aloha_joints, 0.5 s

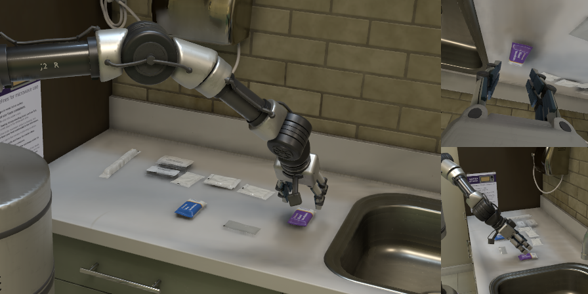R joints 101 77 51 -124 -42 84, 35 -740 77, 47 -46 -75, 70 72 0, 65. Torso joints 211. Camera -1269 42 768, 85 -37 -36, -38 -92 5
[1.756, 1.337, 0.889, -2.171, -0.731, 1.465, 0.54, 0.211]

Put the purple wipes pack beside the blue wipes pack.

[1.717, 1.500, 0.670, -2.220, -0.733, 1.567, 0.54, 0.211]
